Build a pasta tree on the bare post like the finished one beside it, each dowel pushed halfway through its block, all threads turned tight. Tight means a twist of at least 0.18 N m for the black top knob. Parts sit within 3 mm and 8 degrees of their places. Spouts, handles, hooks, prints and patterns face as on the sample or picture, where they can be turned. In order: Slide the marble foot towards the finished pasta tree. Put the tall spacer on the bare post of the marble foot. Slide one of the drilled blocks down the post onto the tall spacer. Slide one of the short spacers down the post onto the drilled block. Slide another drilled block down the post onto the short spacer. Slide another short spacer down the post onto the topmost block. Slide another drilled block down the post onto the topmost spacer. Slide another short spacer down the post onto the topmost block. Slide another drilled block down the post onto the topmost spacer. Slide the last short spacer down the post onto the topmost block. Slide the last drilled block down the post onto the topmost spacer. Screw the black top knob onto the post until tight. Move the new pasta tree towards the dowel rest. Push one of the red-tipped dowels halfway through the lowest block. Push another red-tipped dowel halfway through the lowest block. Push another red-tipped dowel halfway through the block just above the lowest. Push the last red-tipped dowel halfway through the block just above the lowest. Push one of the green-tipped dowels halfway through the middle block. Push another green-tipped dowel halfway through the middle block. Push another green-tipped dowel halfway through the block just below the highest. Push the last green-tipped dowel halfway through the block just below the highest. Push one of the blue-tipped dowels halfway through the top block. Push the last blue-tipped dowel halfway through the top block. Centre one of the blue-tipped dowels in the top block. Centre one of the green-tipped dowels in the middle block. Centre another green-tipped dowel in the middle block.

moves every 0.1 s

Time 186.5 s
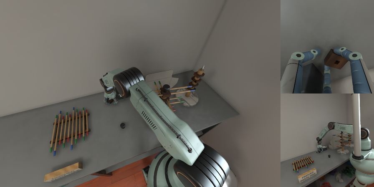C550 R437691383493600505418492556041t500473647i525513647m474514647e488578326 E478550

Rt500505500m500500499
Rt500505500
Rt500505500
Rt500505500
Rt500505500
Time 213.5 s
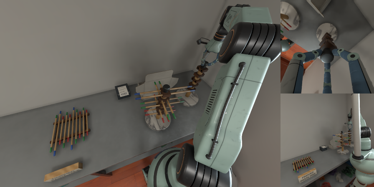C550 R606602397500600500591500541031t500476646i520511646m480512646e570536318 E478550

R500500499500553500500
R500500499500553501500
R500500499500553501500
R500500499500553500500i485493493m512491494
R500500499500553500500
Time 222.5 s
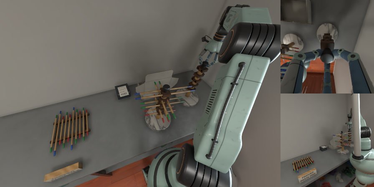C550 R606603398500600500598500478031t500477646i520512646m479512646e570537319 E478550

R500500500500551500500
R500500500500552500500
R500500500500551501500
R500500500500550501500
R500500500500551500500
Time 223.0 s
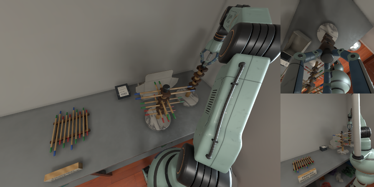C550 R606603398500600500538500408031t500477646i520512646m479512646e570537319 E478550

R500500500500551500500
R500500500500548500500
R500500500500530500500
R500500500500511500500
Rt500509497i489495496m511492495
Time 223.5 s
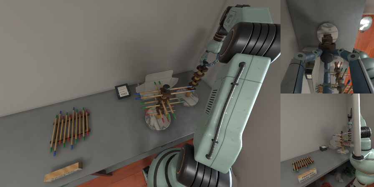C550 R606603397500600500483500401031t500476646i520512646m479512646e570536318 E478550

Rt500507498i491496497m509493496
Rt500506498i493497497m507495497
Rt500502499i498499499m503498499
Rt500499500i501500500m499500500
Rt500497500i503501500m498501500
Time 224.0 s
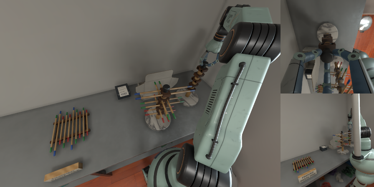C550 R606603397500600500483500401034t500475647i521513646m477513647e570536318 E478550

Rt500496500i503502500m497502500
hold
Ri502501500
Rt500499500i502501500
R500500500500496500500
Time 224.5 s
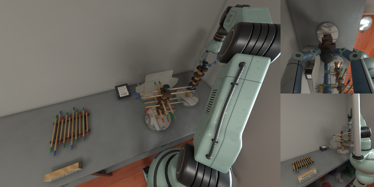C550 R606603397500600500484500401041t500471647i524514646m475514647e570536318 E478550

R500500500500477500500
R500500500500457500500
R500500500500448499500
R500500500500446499500
R500500500500445500500
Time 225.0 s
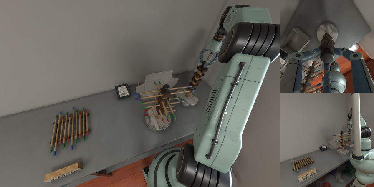C550 R606603397501600500563500422042t500471647i525515646m475514647e570536318 E478550

R500500500500445500500
R500500500500445500500
R500500500500445500500
R500500500500445500500
R500500500500445499500
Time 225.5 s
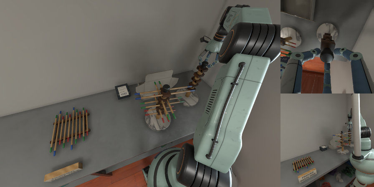C550 R606603397500600500599500514042t500471647i525515646m475514647e570537319 E478550

R500500500500445499500
R500500500500445500500
R500500500500445500500
R500500500500446500500
R500500500500445500500
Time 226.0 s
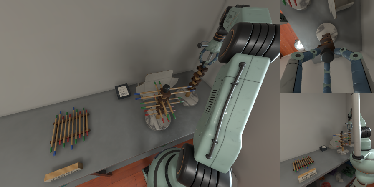C550 R606603397500600500540500592042t500471647i525515646m475514647e570536318 E478550

R500500500500445500500
R500500500500445499500
R500500500500445499500
R500500500500445500500
R500500500500445500500
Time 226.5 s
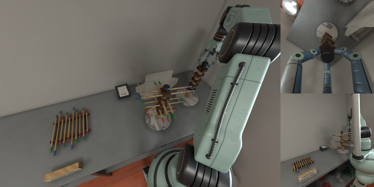C550 R606603397500600500442500581042t500471647i525515646m475514647e570537318 E478550

R500500500500446500500
R500500500500445499500
R500500500500445499500
R500500500500446500500
R500500500500445500500
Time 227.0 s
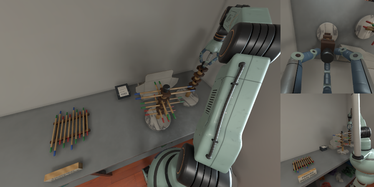C550 R606603397500600500400500492042t500471647i525515646m475514647e570537318 E478550

R500500500500445500500
R500500500500446499500
R500500500501448499500
R500500500500467500500
R500500500
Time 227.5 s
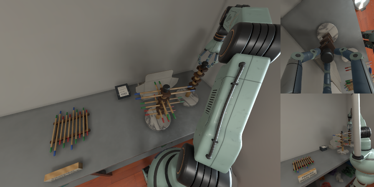C550 R606603397500600499436500423042t500471647i525515646m475514647e570537319 E478550

hold
Rt500505500i496497500m505497500
hold
Rt500505500m505497500
Rt500505500i496498500m501500500
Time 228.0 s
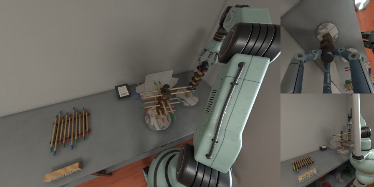C550 R606603397500600499436500423034t500475647i522513647m478513647e570537319 E478550

Rt500502499i498499499m504498498
Rt500506497i493496497m509495496
Rt500508496i490494495m512493494
Rm511493495
Ri491495496
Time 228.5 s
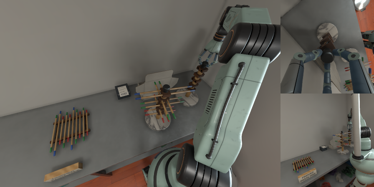C550 R606603397500600499436500423032t500477646i521512646m479512646e570537319 E478550

hold
Rm511494496
hold
hold
R500500500500521500500
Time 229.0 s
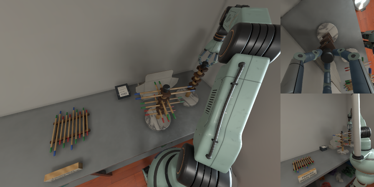C550 R606603397500600499433500426032t500477646i521512646m479512647e570537319 E478550

R501500499500542500500
R501500499500550500500
R501500499500551500500t500509496i489494495m512492494
R501500499500552500500t500510496i487493494m514491493
R501500499500551500500
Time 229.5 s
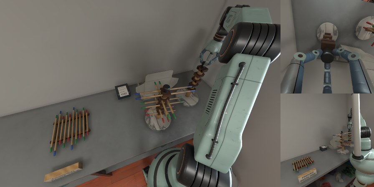C550 R606603397500600500401500510031t500477646i521512646m479513646e570536318 E478550

R501500499500551501500
R501500499500551501500i486493494
R501500499500551500500m514490493
R500500499500551500500
R500500499500550500500
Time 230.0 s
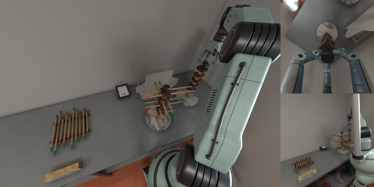C550 R606603397500600500451500587031t500477646i521512646m479513646e570536318 E478550

R501500499500551501500
R501500499500551501500
R501500499499551501500
R500500499499551500500
R500500499500551500500
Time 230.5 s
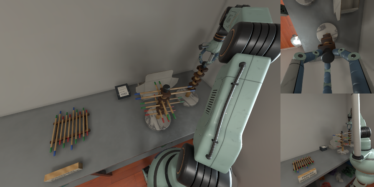C550 R606603397500600500544500590031t500477646i521512646m480513646e570536318 E478550

R500500499500551500500
R501500499500551501500
R501500499500551501500
R500500499500551500500
R500500499500551500500
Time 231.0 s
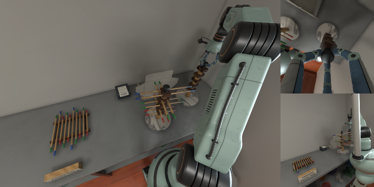C550 R606603397501600500599499516031t500477646i522511646m480512646e570536318 E478550

R500500499500551501500i485494493m512491494
R500500499500551501500
R500500499499552500500
R500500499499551500500
R500500500500551500500
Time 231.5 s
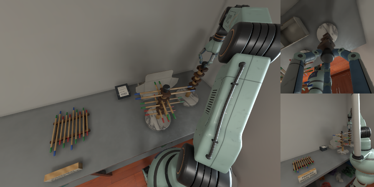C550 R606603397500600500570499428031t500476646i521511646m480512646e570536318 E478550

R500500500500551500500t500511496i485495494m512491494
R500500500500551501500
R500500500500551501500
R500500500500547500500
R500500500500530500500
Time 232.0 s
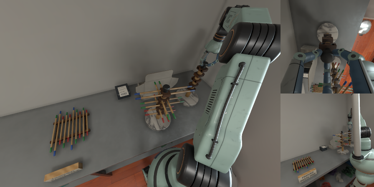C550 R606603397500600500487500401031t500477646i520512646m479511646e570536318 E478550

hold
Rt500507497i490497496m509494496
hold
Rt500505498i493497497m507495497
Rt500502499i497499499m503498499
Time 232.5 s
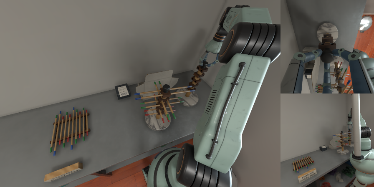C550 R606603397500600500484500401032t500476646i521512646m478511646e570537318 E478550

Rt500499500i501500500m499500500
Rt500497500i503501500m498502500
Rt500496500i503502500m497502500
hold
Rm498501500
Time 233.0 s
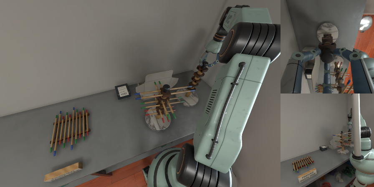C550 R606603397500600500484500401040t500472646i524514646m475514647e570536318 E478550

Rt500499500m499501500
R500500500500497500500i501500500
R500500500500478500500
R500500500500457499500
R500500500500447499500i501501501
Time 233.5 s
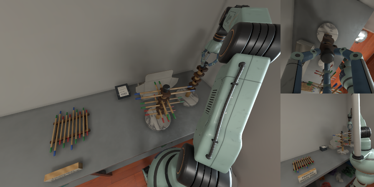C550 R606603397501600500526500404042t500471646i525514646m475514647e570536318 E478550

R500500500500446500500
R500500500500445500500
R500500500500445500500
R500500500500445500500
R500500500500445500500
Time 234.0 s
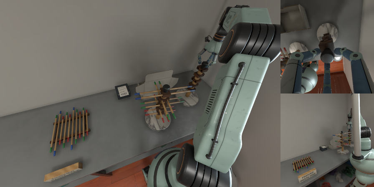C550 R606603397500600500596500473043t500471646i526515647m475514647e570537319 E478550

R500500500500445499500
R500500500500445499500
R500500499500445500500
R501500500500446500500
R501500500500445500500
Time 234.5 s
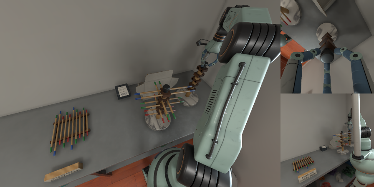C550 R606603397500600500573500568043t500471646i526515647m475514647e570536318 E478550

R500500500500445500500
R499500500500446500500
R500500500500445500500
R500500500500445500500
R500500500500445499500
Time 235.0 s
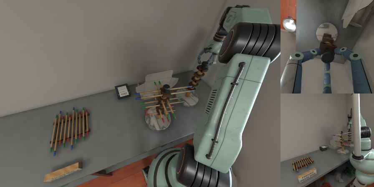C550 R606603397500600500479500598043t500471646i526515647m475514647e570537318 E478550

R500500500500445499500
R500500500500445500500
R500500500500445500500
R500500500500446500500
R500500500500446499500
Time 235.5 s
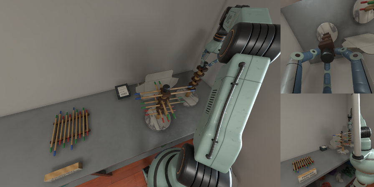C550 R606603397500600500406500533043t500471646i526515647m475514647e570537318 E478550

R500500500500445499500
R499500500500445500500
R500500500500446500500
R500500500501445500500
R500500500501449500500
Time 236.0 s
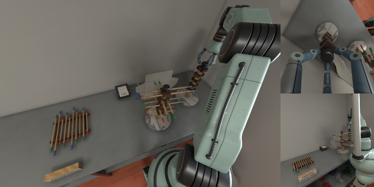C550 R606603397500600500423500436043t500471646i526515647m475514647e570536318 E478550

R500500500500468499500
hold
hold
Rt500504500i495497500m505498500
hold
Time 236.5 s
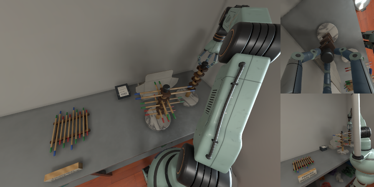C550 R606603397501600500436500423038t500473646i524514647m477514647e570536318 E478550

Rt500504500i495497500m505498500
Rt500504500i495497500m505497500
Rt500501500i497498499m503498499
Rt500505498i492495496m508495496
Rt500509496i487492493m513492493
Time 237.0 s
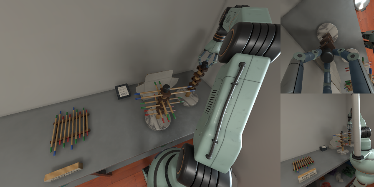C550 R606603397501600500436500423032t500475646i521512647m479512647e570536318 E478550

Rt500511496i485492493m514492493
Rt500510496
hold
hold
R500499500500521501500i486492493
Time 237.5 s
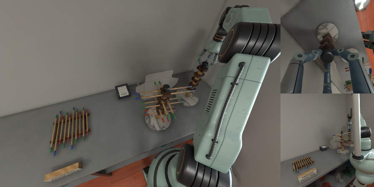C550 R606603397501600500433500426031t500476646i521512647m480512646e570536318 E478550

R500500500500542501500
R500500500500550500500
R500499500500551500500
R500500500500551501500
R500500500500551501500
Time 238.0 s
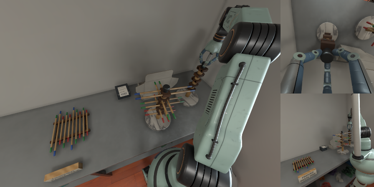C550 R606603397500600500401500511031t500476646i521512647m480512646e570536318 E478550

R499500500500551500500
R499500501500551500500
R500500501500552501500
R500500501500551501500
R500500501500550501500
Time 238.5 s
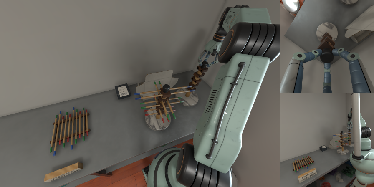C550 R606604398500600500451500587031t500476646i521511646m480512646e570537319 E478550

R500500501500550501500
R500500501500551500500
R500500501500552500500
R500500501500551501500
R500500501500551501500
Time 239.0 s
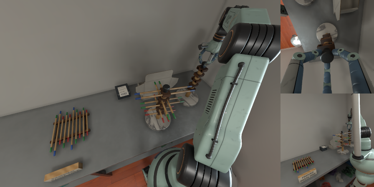C550 R606604398500600499543501590031t500475646i520511646m480512646e570537319 E478550

R500500501500551500500
R500500501500551500500
R500500501501551500500i487494494m513492494
R500500501501551500500
R500500501500551500500
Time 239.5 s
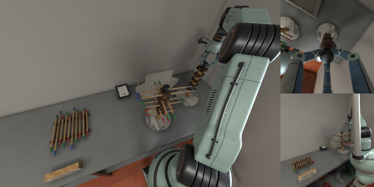C550 R606604398500600500599500516031t500476646i520512646m479512646e570537319 E478550

R500500501500551500500
R500500500500551500500
R500500500500551500500
R500500500500552500500
R500500500501551500500
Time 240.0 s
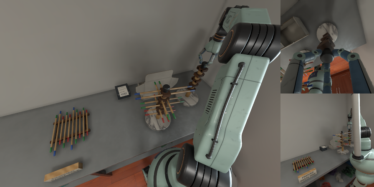C550 R606604397500600499570499428031t500476646i520512646m479512646e570537319 E478550

R500500500501551500500
R500500500500551500500
R500500501500551501500
R500500500500548500500
R500500500500530500500t500510496i487492494
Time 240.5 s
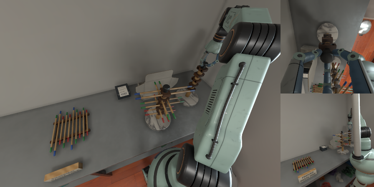C550 R606604397500600500487500401031t500476646i520512646m479512646e570536318 E478550

R500500500500510500500
hold
hold
Rt500505498i493496497m507495497
Rt500501500i499500500m501500500
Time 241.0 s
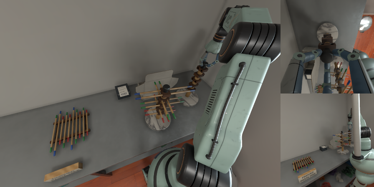C550 R606604397500600500484500401032t500475646i521512646m479512646e570536318 E478550

Rt500498500i502501500m498501500
Rt500496500i503502500m497502500
hold
Ri502501500m498501500
Ri502501500m498501500
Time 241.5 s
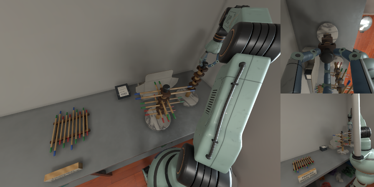C550 R606604397500600500484500401040t500471646i524514647m476514647e570536318 E478550

hold
R500500501500488500500
R500500500500466500500t500499500
R500500500500451500500i501500500
R500499500500447500500
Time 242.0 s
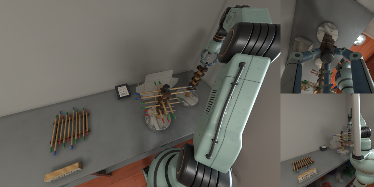C550 R606604397500600500537500407042t500471646i525515647m475515647e570536318 E478550

R500500500500446499500
R500500500500445499500
R500500500500445500500
R500500500500446500500
R500500500500446500500
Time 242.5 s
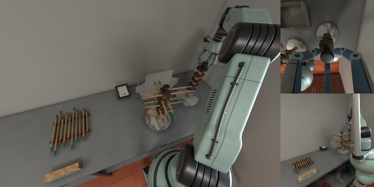C550 R606604397500600500598500482043t500470646i526515647m475515647e570537318 E478550

R500500500500445500500
R500500500500445500500
R500500500500445500500
R500500500500445500500
R500500500500445499500
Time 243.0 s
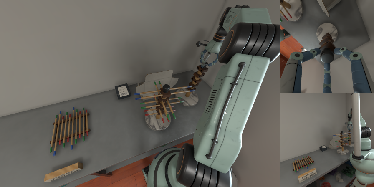C550 R606604397500600500565500576043t500470646i526515647m475515647e570537319 E478550

R500500500500446499500
R500500500500445500500
R500500500500445500500
R500500500500446500500
R499500500500445500500
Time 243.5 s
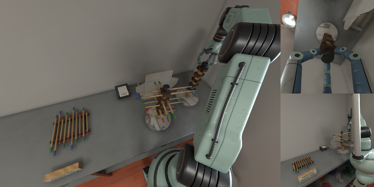C550 R606604397500600500469500595043t500470646i526515647m475515647e570537318 E478550

R500500500500445500500
R500500500500445499500
R500500500500445499500
R500500500500446500500
R500500500500445500500
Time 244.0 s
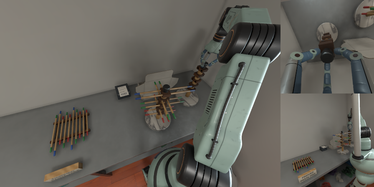C550 R606604397500600500403500523043t500470646i526515647m475515647e570537319 E478550

R500500500500445500500
R499500500500446500500
R500500500501446499500
R500500500501445499500
R500500500500457500500
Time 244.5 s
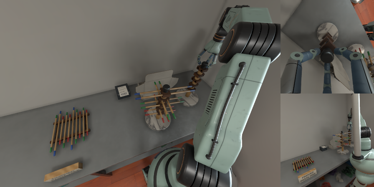C550 R606604397500600500429500430043t500470646i526515647m475515647e570536318 E478550

R500500500500479500500
R500500500500495500500
hold
R500500500t500504500i495498500m504497500
hold
